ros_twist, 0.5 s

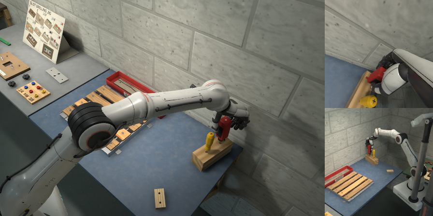R 877 -3 1048, -1 0 -100, 100 5 -1, 54, tips 22 28 177, 30 104 178, 6 104 178, -18 105 173, -39 107 155. Base. Camera 251 -463 1875, 39 59 -71, 84 -54 2

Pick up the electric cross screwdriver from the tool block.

twist: {linear: {x: 0.000, y: 0.000, z: 0.000}, angular: {x: 0.00, y: 0.00, z: 0.00}}
gripper: {position: 0.040}
thumb: {thumb_x: -0.002, thumb_y: 0.011, thumb_z: 0.000}
index: {index_x: 0.000, index_y: -0.017, index_z: 0.000}
middle: {middle_x: 0.000, middle_y: -0.009, middle_z: 0.000}
ring: {ring_x: 0.000, ring_y: -0.021, ring_z: 0.000}
little: {little_x: 0.000, little_y: -0.017, little_z: 0.000}
cmd_vel: {linear: {x: 0.000, y: 0.000}, angular: {z: 0.000}}
